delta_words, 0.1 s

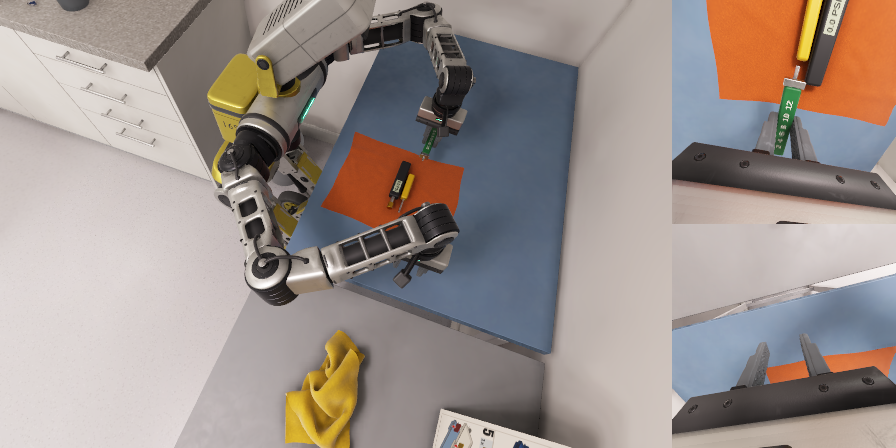R 184 738 257, 0 100 0, -93 0 36, 44. L 288 775 637, 0 100 0, -91 0 42, 19. Base. Camera 1719, 3 90 44, 100 -3 0

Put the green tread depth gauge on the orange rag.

R right 0 L left 30 up 3 near 39 ccw 1 close 19
